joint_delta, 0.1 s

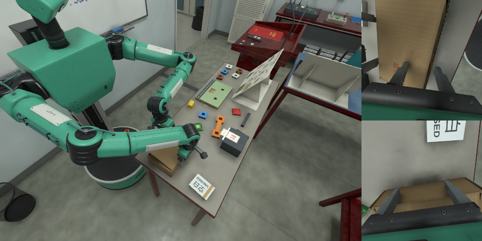R joints 90 -1 -111 57 -78 73 57, 682 64 57, 0 0 -100, -1 -100 0, 101. L joints 78 33 -87 114 66 -89 -10, 539 88 100, 23 0 -97, -97 0 -23, 60. Torso joints 614. Base. Camera 847 -276 826, -33 53 -78, 83 56 3

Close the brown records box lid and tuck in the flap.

R500500500499500500499500 L488499494495495506499499 B500500500
